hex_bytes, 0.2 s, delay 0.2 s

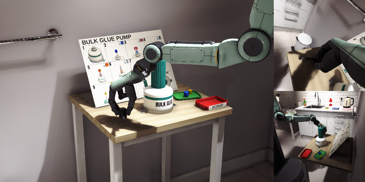R -58 557 1332, 1 100 0, -93 1 36, 19, tips 20 37 148, 31 76 150, 8 74 150, -14 51 67. Camera 607, 0 34 94, 100 1 0

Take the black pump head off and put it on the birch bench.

7F880183C800800800F56800800800800800800800800800800800800
